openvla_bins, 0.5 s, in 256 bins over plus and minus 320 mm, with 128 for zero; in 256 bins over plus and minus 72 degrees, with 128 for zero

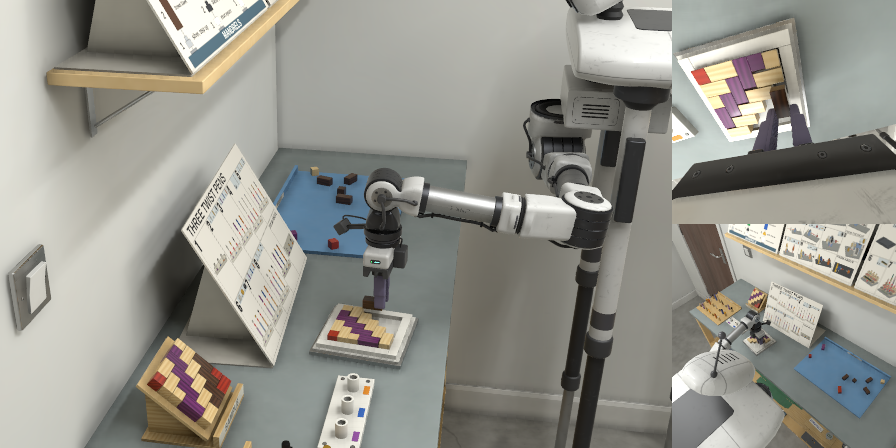R 86 141 1708, 0 90 43, 27 -41 87, 18. Base. Camera 1780, 1 -90 -43

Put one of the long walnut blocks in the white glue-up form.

128 132 130 128 128 128 0 128 128 128
